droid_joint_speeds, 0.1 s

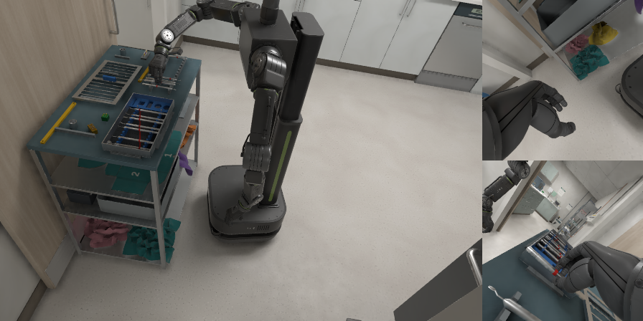R joints 69 59 -89 107 123 -30 -59, 472 -107 932, 9 36 -93, 23 90 37, 7, tips 13 29 104, 20 49 105, 5 48 105, -8 35 51, -18 34 46. L joints 21 56 -119 77 -48 -35 149, 141 380 535, -26 0 -97, -97 0 26, 30, tips 13 -18 105, 18 -61 105, 3 -60 105, -10 -61 102, -23 -62 92. Torso joints 741. Base. Camera 372 1216 1807, -17 -68 -72, -99 13 11

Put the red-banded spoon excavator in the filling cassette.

[0.46, -0.78, -0.51, -0.32, -0.32, 0.41, 0.70, 1.00, 0.000, 0.000, 0.000, 0.000, 0.000, 0.000, 0.000, 0.000, 0.000, 0.000, 0.000, 0.000, 0.000, 0.000, 0.000, 0.01, 0.02, 0.00, 0.04, 0.01, -0.01, -0.02, 0.63, 0.000, 0.000, 0.000, 0.000, 0.000, 0.000, 0.000, 0.000, 0.000, 0.000, 0.000, 0.000, 0.000, 0.000, 0.000, -0.007, 0.000, 0.000, 0.00]
